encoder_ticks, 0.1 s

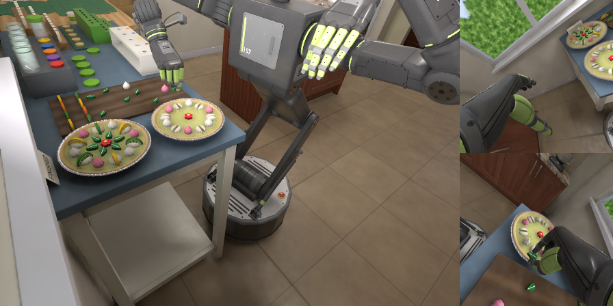R joints 117 54 -115 121 119 -45 -26, 373 -109 942, 0 2 -100, 15 99 2, 4, tips 15 32 124, 16 59 126, 7 43 71, -10 40 63, -22 39 57. L joints 113 77 -51 128 104 -112 53, 296 306 1146, 0 0 -100, -100 0 0, 96, tips 15 12 123, 21 -106 124, 4 -106 125, -13 -107 122, -28 -104 102. Torso joints 339. Base. Camera 809 503 1339, -57 -47 -68, -69 72 8
3382,2662,743,3427,3399,1535,1747,4,15,32,124,16,59,126,7,43,71,-10,40,63,-22,39,57,3333,2919,1468,3500,3226,774,2647,96,15,12,123,21,-106,124,4,-106,125,-13,-107,122,-28,-104,102,339,0,0,2048

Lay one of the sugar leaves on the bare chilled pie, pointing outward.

3406,2514,734,3414,3353,1616,1901,0,15,36,124,17,55,124,7,43,72,-10,41,64,-21,39,57,3333,2919,1468,3500,3226,774,2647,96,15,12,123,21,-106,124,4,-106,125,-13,-107,122,-28,-104,102,339,0,0,2048
